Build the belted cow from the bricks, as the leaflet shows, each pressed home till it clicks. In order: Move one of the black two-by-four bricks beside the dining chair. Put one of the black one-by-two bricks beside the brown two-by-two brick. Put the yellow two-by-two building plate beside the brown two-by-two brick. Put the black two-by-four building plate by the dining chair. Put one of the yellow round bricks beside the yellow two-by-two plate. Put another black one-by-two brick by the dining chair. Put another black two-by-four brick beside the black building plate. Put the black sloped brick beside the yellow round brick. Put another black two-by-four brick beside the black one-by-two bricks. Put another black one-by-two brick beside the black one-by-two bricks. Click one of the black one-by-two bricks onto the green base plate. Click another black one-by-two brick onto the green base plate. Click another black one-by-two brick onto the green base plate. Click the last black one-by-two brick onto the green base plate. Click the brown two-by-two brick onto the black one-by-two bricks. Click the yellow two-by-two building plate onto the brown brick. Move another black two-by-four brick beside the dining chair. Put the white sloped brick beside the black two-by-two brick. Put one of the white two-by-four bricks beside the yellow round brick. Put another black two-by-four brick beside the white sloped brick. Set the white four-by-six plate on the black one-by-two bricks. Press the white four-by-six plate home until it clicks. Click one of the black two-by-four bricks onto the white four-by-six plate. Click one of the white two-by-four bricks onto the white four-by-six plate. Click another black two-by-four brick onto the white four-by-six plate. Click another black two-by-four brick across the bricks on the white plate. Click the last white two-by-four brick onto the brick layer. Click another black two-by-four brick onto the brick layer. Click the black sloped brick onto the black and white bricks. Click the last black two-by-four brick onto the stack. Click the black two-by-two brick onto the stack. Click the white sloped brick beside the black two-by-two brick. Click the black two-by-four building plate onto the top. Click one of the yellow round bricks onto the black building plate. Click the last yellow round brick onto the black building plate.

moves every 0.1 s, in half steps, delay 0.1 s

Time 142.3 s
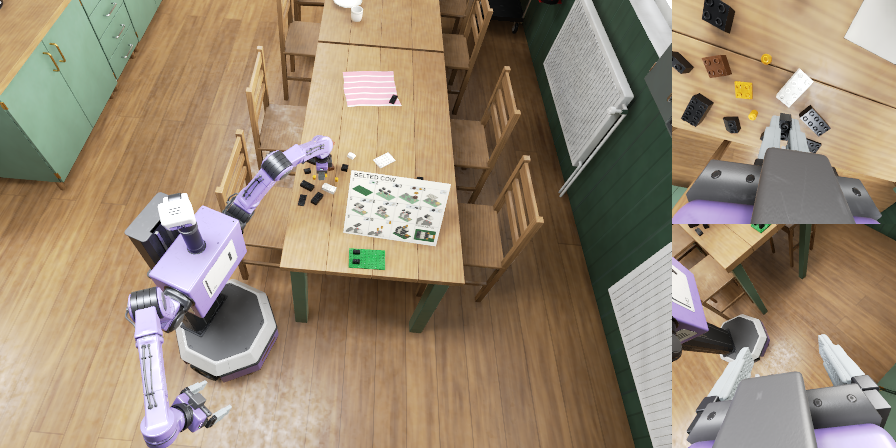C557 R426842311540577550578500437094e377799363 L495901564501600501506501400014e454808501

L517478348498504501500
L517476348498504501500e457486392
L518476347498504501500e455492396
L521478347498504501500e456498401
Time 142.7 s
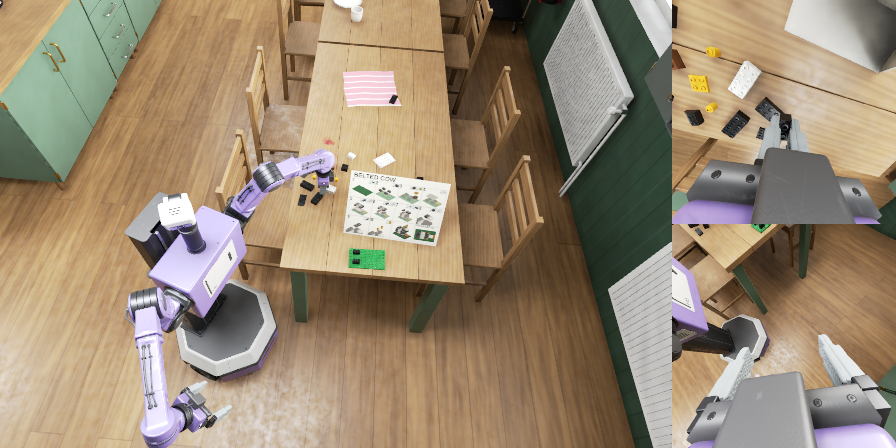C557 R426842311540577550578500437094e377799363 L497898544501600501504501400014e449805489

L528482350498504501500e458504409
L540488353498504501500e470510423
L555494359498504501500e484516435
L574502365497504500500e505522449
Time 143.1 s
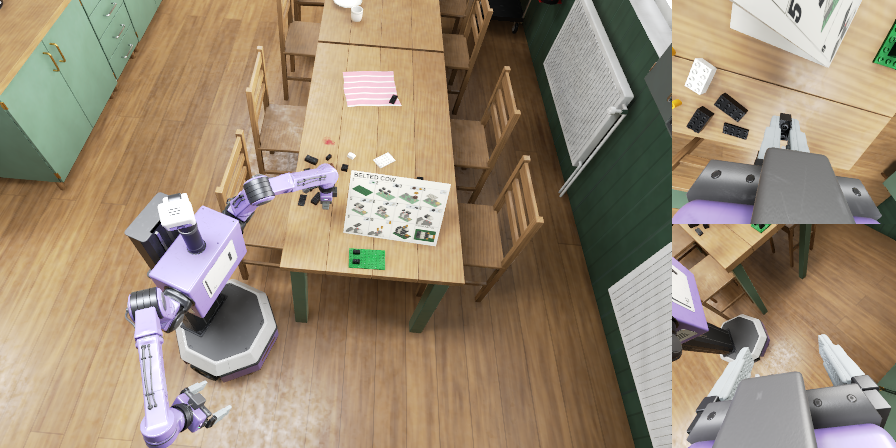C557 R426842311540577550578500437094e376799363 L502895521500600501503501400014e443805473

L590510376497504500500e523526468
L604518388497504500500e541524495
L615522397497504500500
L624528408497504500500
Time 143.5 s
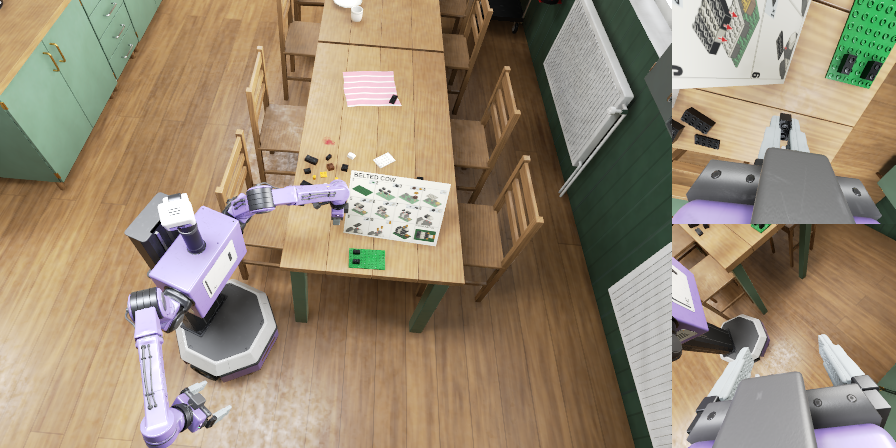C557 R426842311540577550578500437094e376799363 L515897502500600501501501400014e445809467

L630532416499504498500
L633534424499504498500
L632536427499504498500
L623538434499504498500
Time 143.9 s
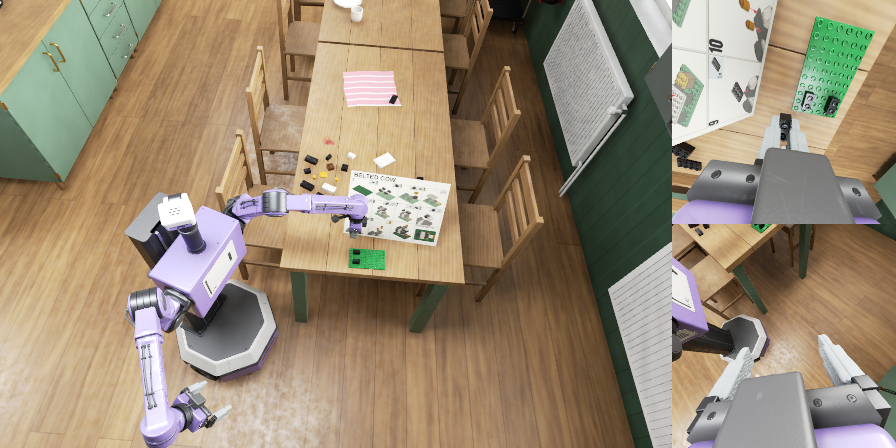C557 R426842311540577550578500437094e376799363 L534901489499600501498501400014e456816468

L609542442e578584512
L579550459
L550556473
L526544488
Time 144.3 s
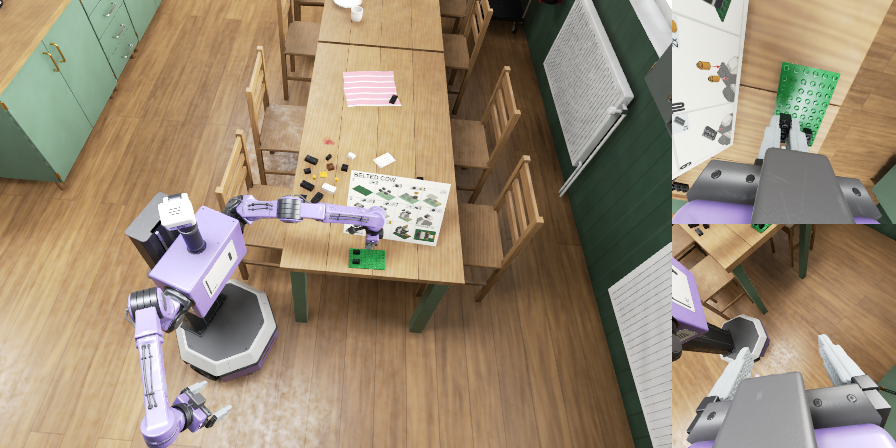C557 R426842311540577550578500437094e376799363 L550908481499600501497501400014e469828470

hold
L506510498
hold
hold
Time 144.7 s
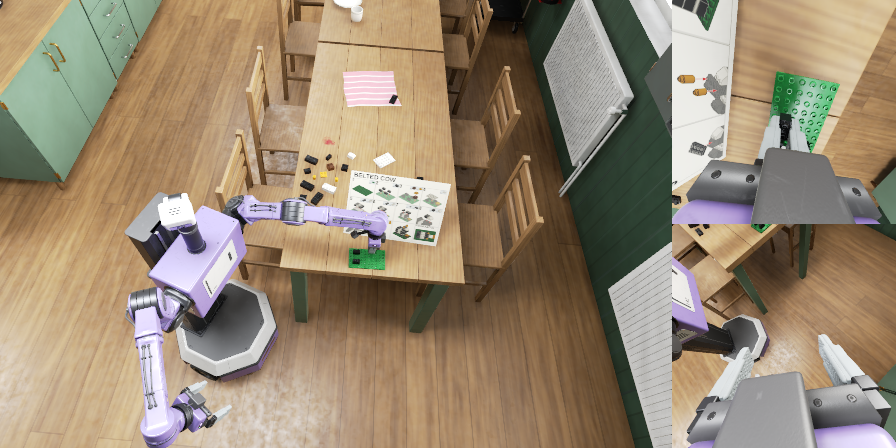C557 R426842311540577550578500437094e376799363 L552912480500600500497500400014e472832471

hold
L500512500
L500524500
L500534500
L500536500
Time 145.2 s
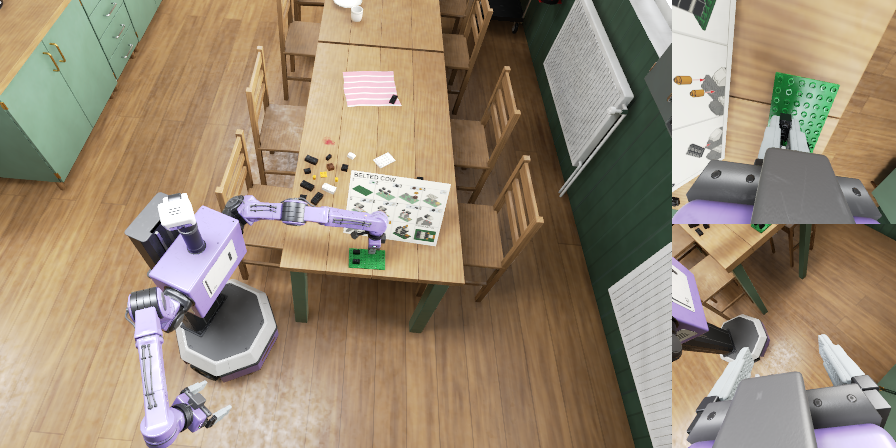C557 R426842311540577550578500437094e376799363 L552914479500600500497500400014e473833471

L500528500
L500518500
L500508500
hold
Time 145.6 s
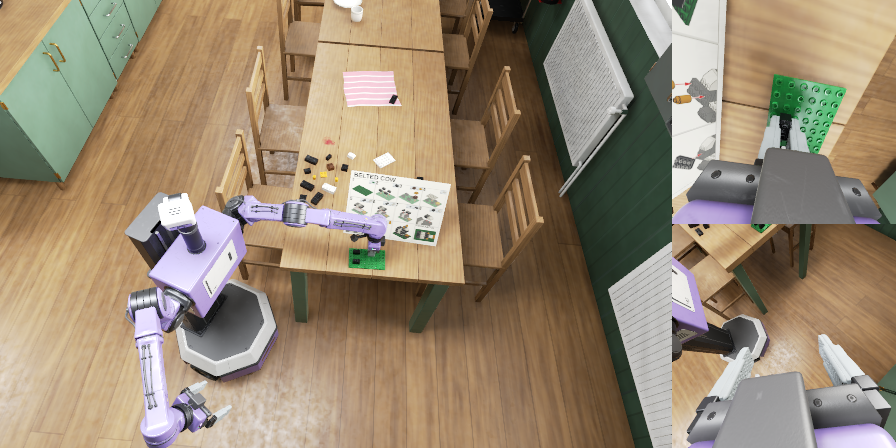C557 R426842311540577550578500437094e376799363 L552918479500600500497500400014e474835470

hold
L500506500
L500512500
L500516500
L500518500
L500520500
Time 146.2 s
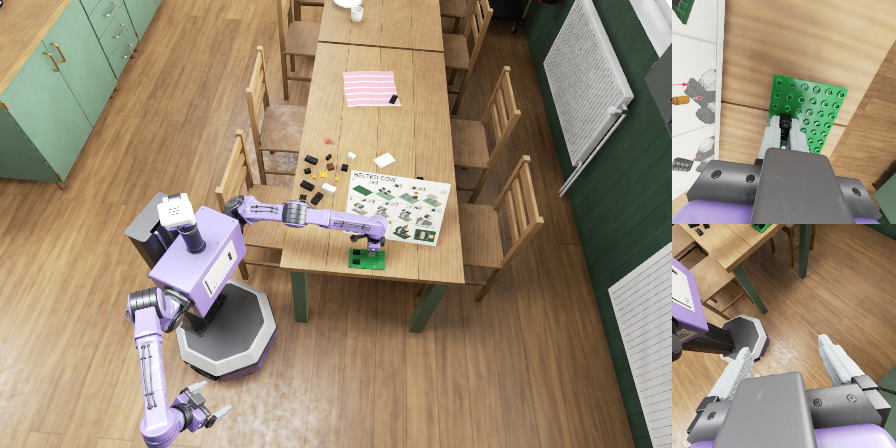C557 R426842311540577550578500437094e376799363 L552919479500600500497500400014e474836470

L500522500
L500524500
hold
hold
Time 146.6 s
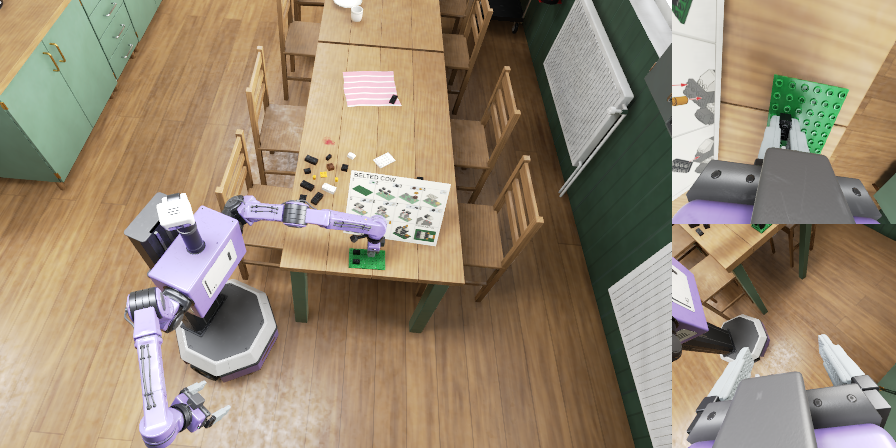C557 R425842311540576550578500437094e376799363 L552919479500600500497500400014e474836471

hold
L500512500
L500502500
L500500500
L500500500500500500510
L500500500500500500509
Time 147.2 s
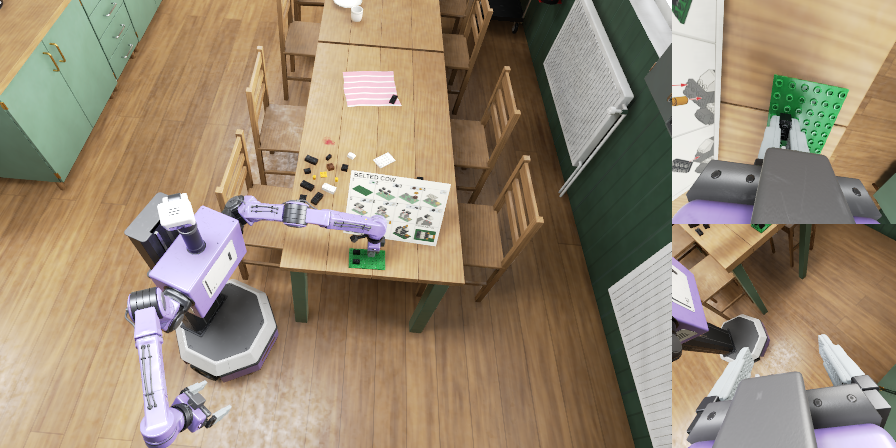C557 R426842311540577550578500437094e376799363 L552919479500600500497500400017e474836470

hold
hold
L500494500
L500472500
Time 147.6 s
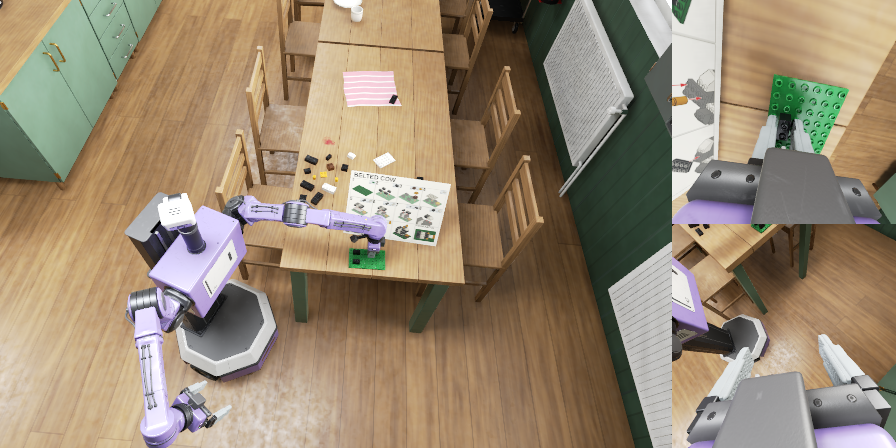C557 R426842311540577550578500437094e376799363 L552919479500600500497500400023e474835470

L495444504500500500512
L469422515500496500500e464448495
L438418534500490500500e443426487
L407428549500484500500e424416482
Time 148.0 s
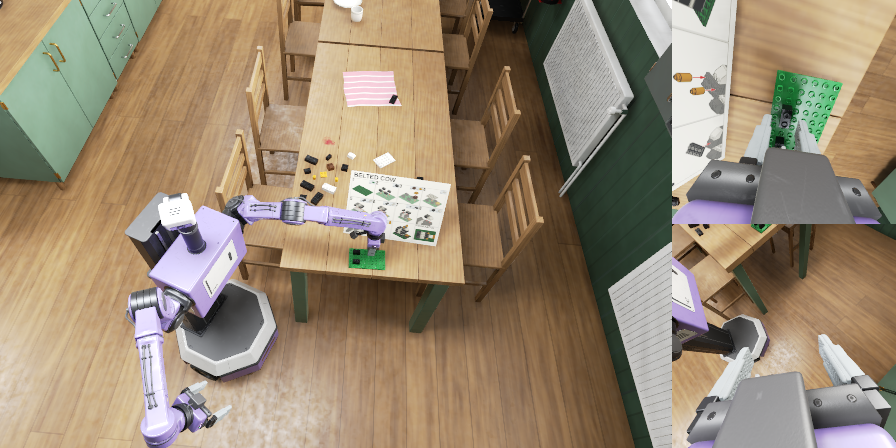C557 R426842311540577550578500437094e376799363 L549910481500600500498500400035e469829470

L385444560500480500500e417416482
L376456567500476500500e412422483
L372462570498476501500e412430486
L373466574500476503500
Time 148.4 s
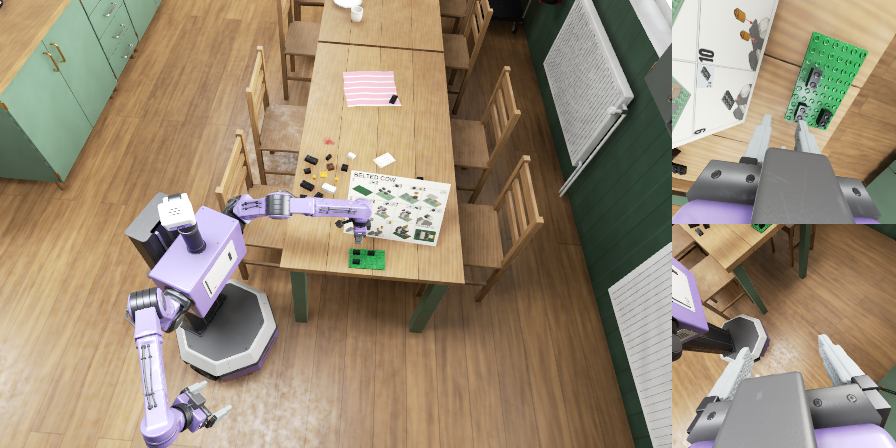C557 R426842311540577550578500437094e376799363 L534902489501600500508500400035e460819468

L374470579500476503500
L384474591501474502500
L395480603501472502500
L412488620501472502500e474476529
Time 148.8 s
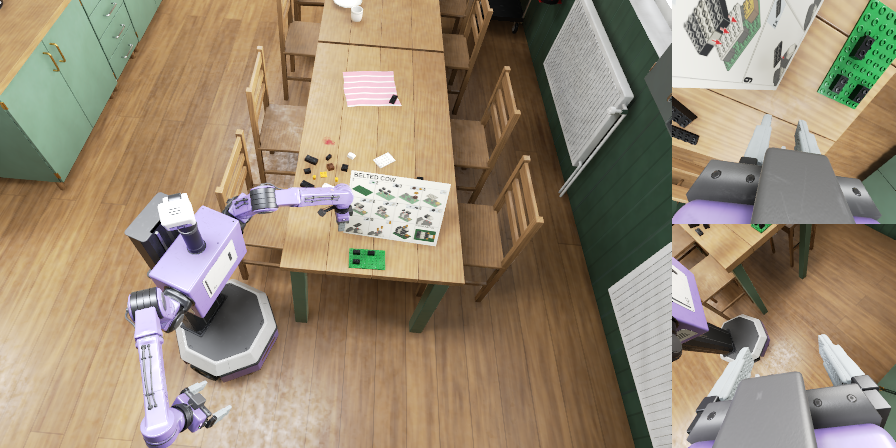C557 R426842311540577550578500437094e376799363 L513897504501600500523500403035e445808468

L428496631500472503500e497484540
L447504639501472502500
L459508643501472502500
L471514646501474502500
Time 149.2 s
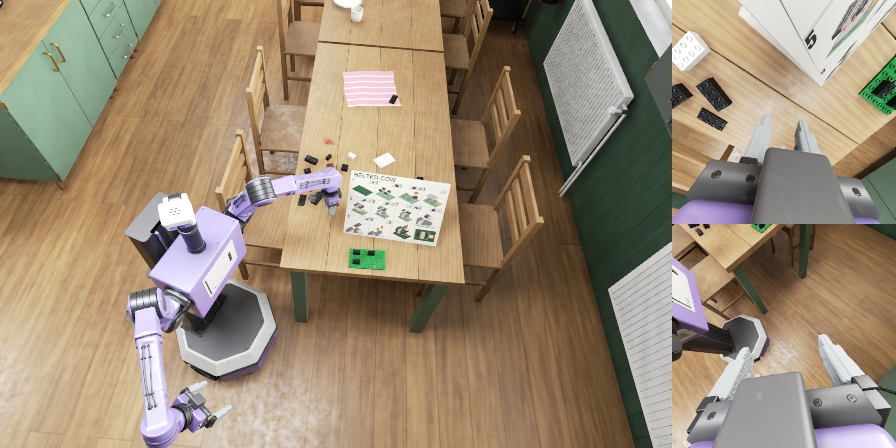C557 R426842311540577550578500437094e376799363 L504897525500600500537500407035e446806476

L481518649501474502500
L491520652500476500500e556516593
L495524654503476500500
L497524654503476500500
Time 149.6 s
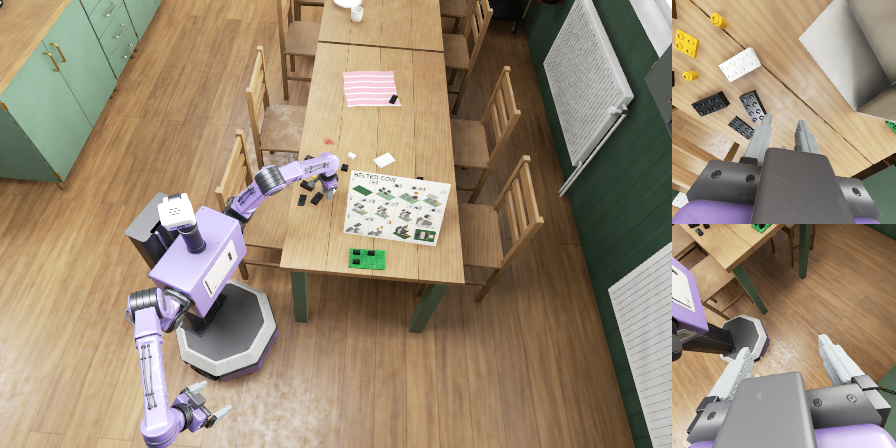C557 R426842311540577550578500437094e376799363 L502899547500600499549499413035e453808490

L499524653503476500500
L499524653502476499500
L499524653502476499500
L499524653502476499500e532558611
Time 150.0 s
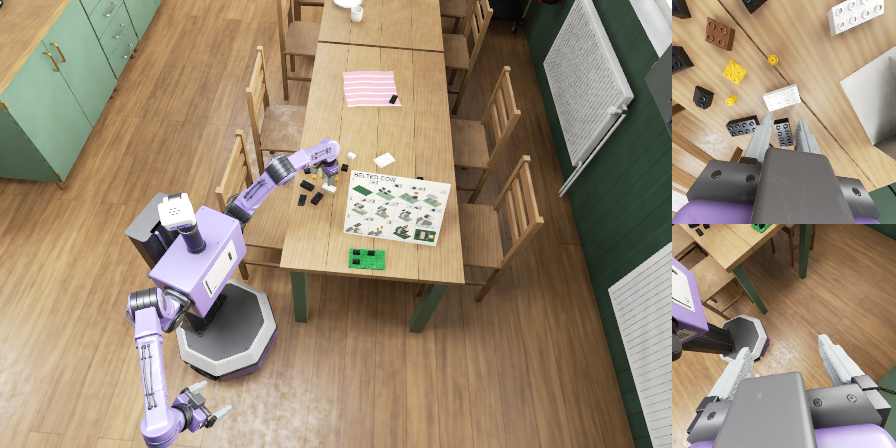C557 R426842311540577550578500437094e376799363 L502903570500600499560499420035e460813507

L499524653503476500500
L501524652503474500500
L501524652503476500500
L501524652503476500500
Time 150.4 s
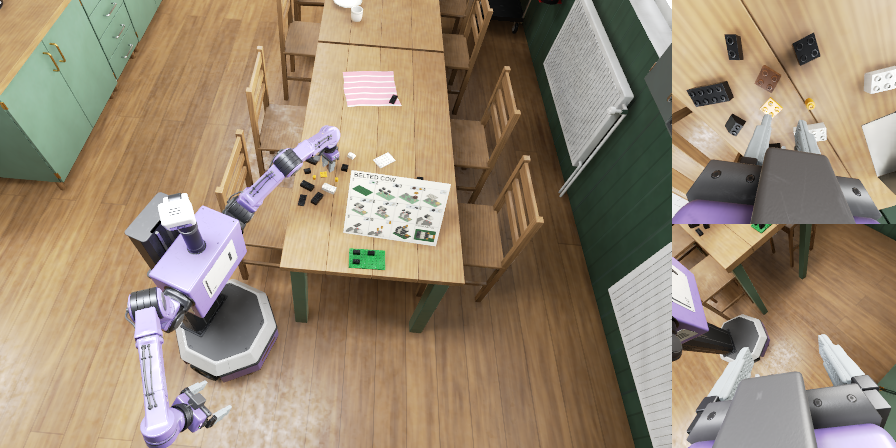C557 R426842311540577550578500437094e376799363 L502906593500600499570500429035e463824524

L500524647502476499500
L498528628502480499500
L498530601502484499500
L498524564
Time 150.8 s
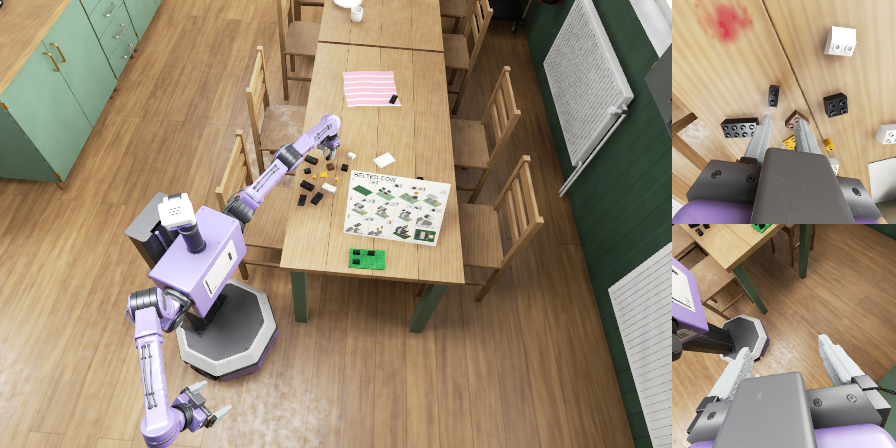C557 R426842311540577550578500437094e376799363 L502910614500600499577499437035e461839542

L498514534503494500500
hold
L501500504
hold
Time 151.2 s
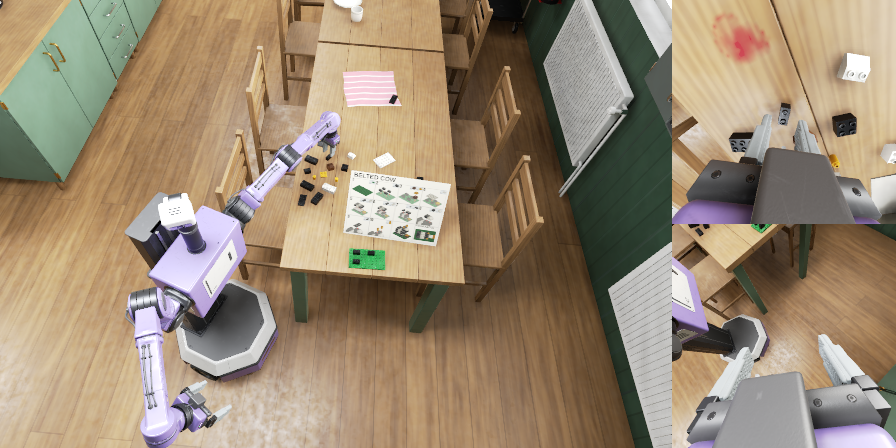C557 R426842311540577550578500437094e376799363 L502912618500600500579500439035e460844546

hold
L501518502500500500495
L501536502499498498500
L501550502
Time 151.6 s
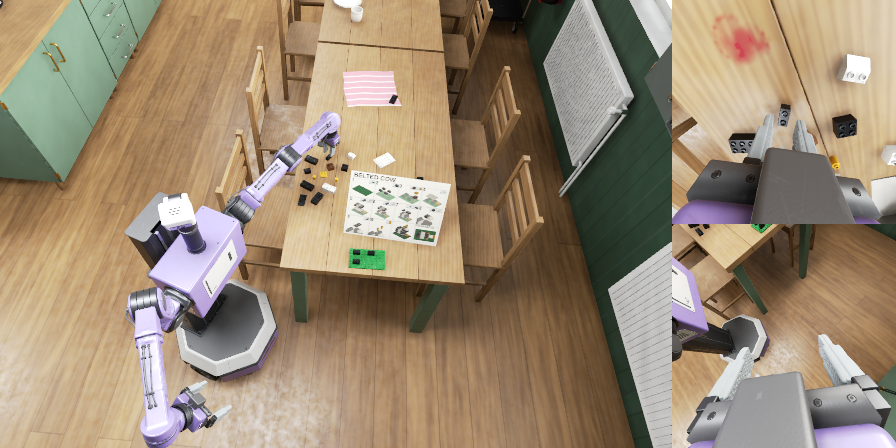C557 R426842311540577550578500437094e376799363 L502914618500600500579500439030e460845546

L501552502
L501540502
hold
hold
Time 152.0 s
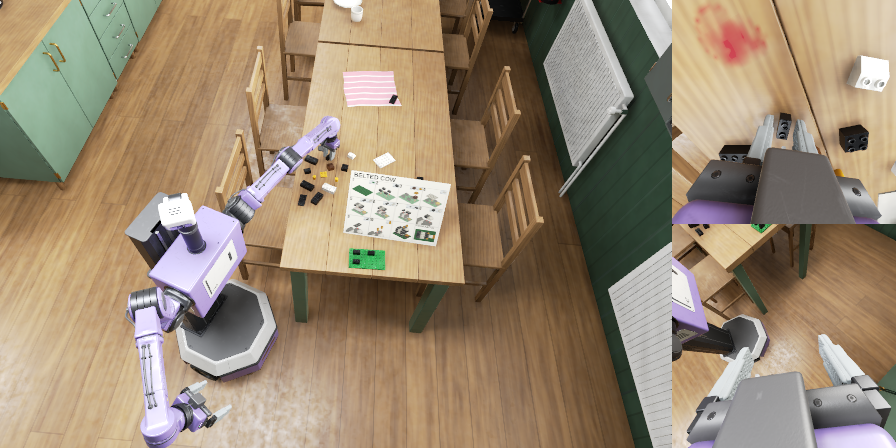C557 R426842311540577550578500437094e376799363 L502921618500600500580500439030e461849547

hold
hold
L500500500500500500470
hold
hold
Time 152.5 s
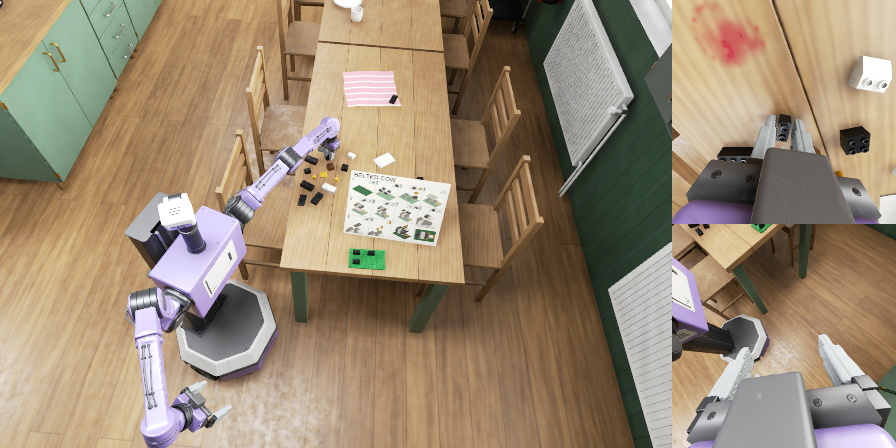C557 R426842311540577550578500437094e376799363 L502921618500600500579500439014e461849547

hold
L499484498
L499458496
L500438473500504500500
L501434434500510500500e519410431
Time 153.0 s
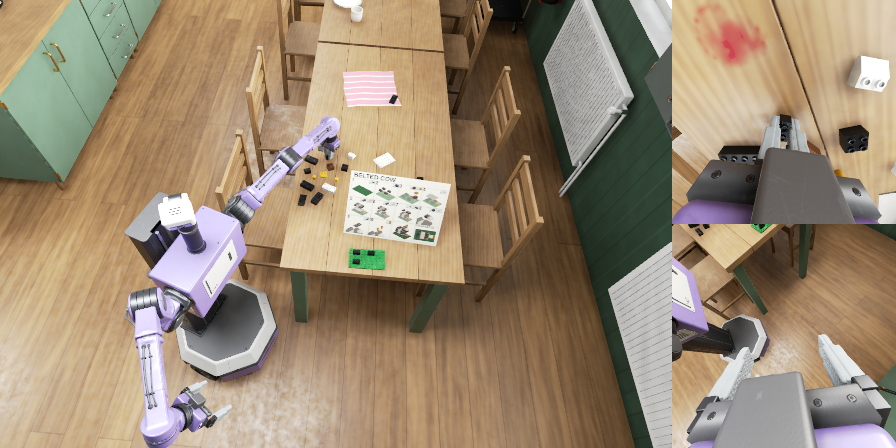C557 R426842311540577550578500437094e376799363 L502918618500600500579499439014e461846546

L500446396501516502500
L498460370501520502500
L495474356501522502500
L496482351498524501500
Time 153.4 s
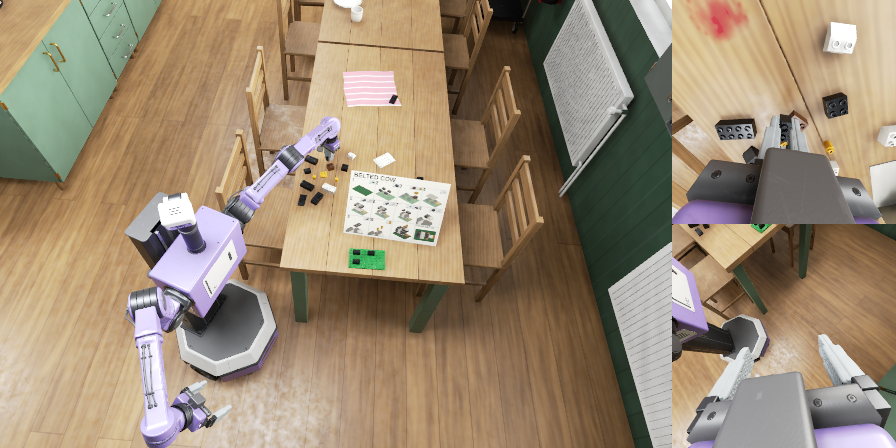C557 R426842311540577550578500437094e376799363 L503911606500600501575500434014e464833535

L495488349498524501500
L497488348498524501500
L497488348498524501500e484442385
L498488347498524501500e478450387
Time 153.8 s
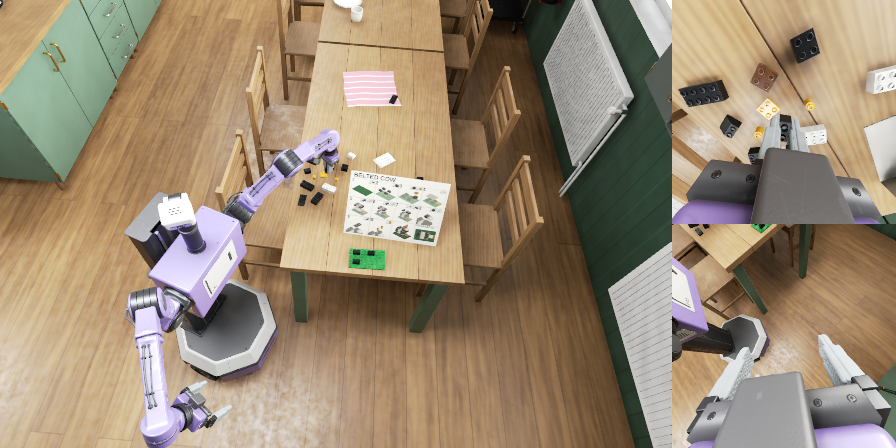C557 R426842311540577550578500437094e377799363 L502908583501600501567500425014e463819516

L499488348498524501500e472458389
L499488348498524501500e466462393
L499488348498524501500e460468395
L499488348498524501500e455472399
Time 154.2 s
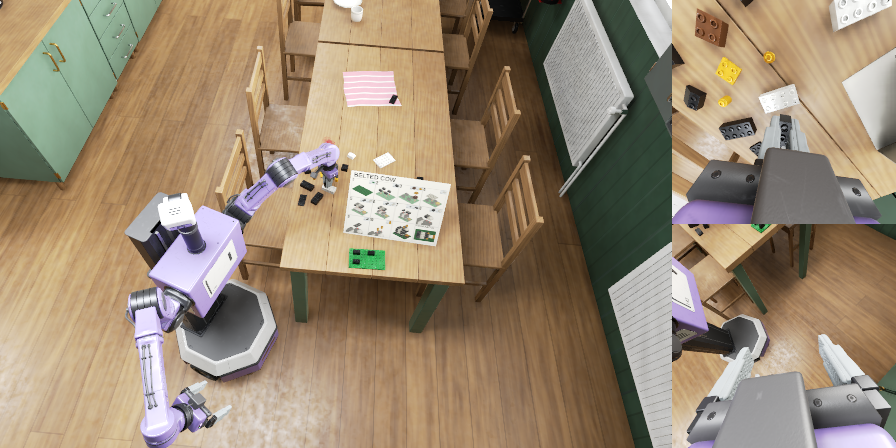C557 R426842311540577550578500437094e376799363 L502906560501600501556500417014e459812498

L499488348498524501500e450478403
L499488348498524501500e448484407
L508490350498524501500e448490414
L518492350498524501500e454498422
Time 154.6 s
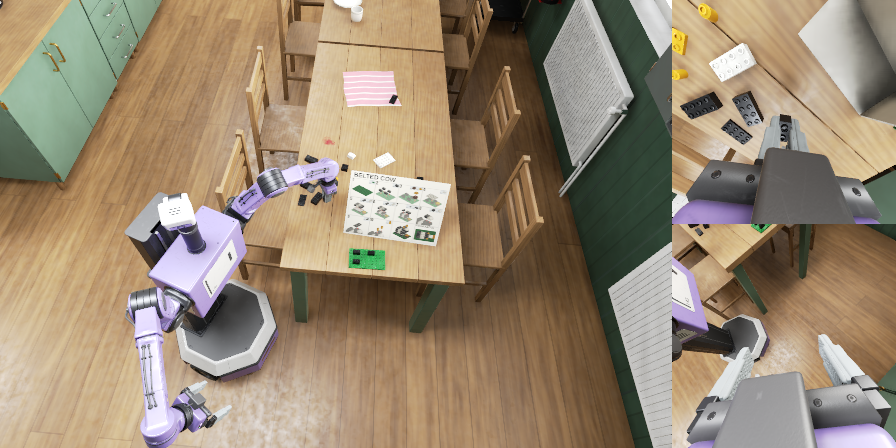C557 R426842311540577550578500437094e376799363 L501904534501600501544501410014e450807479

L533494353498526501500e466504431
L549496359498526501500e480512443
L566500364497526500500e497518455
L581504370497526500500e512518476
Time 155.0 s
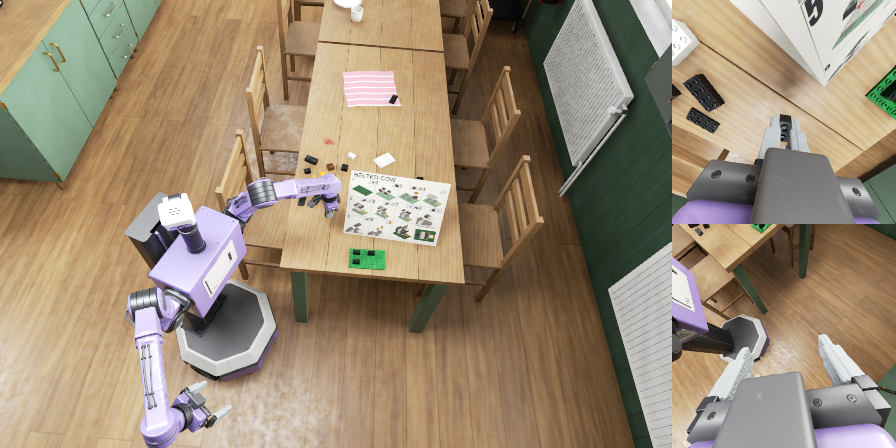C557 R426842311540577550578500437094e376799363 L506902512500600501532501405014e445808469

L591506378497526500500e528518494
L601506385497526500500
L610508393497526500500
L616510399497524500500
